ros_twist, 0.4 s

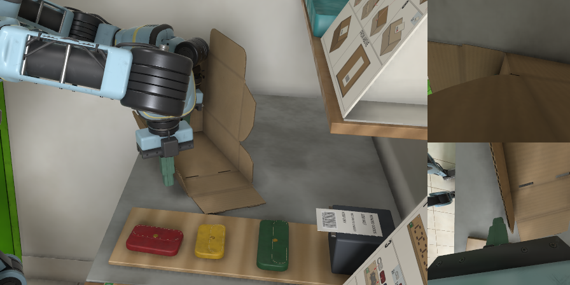R 422 -171 40, 9 0 -100, 100 2 9, 0. L 551 119 15, -9 0 -100, -1 -100 0, 2. Base. Camera 78 -1292 694, 33 84 -43, 94 -35 4

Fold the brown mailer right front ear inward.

right_twist: {linear: {x: 0.081, y: 0.026, z: -0.004}, angular: {x: 0.00, y: 0.00, z: 0.00}}
right_gripper: {position: 0.051}
left_twist: {linear: {x: 0.000, y: 0.000, z: 0.000}, angular: {x: 0.00, y: 0.00, z: 0.00}}
left_gripper: {position: 0.000}
cmd_vel: {linear: {x: 0.000, y: 0.000}, angular: {z: 0.000}}
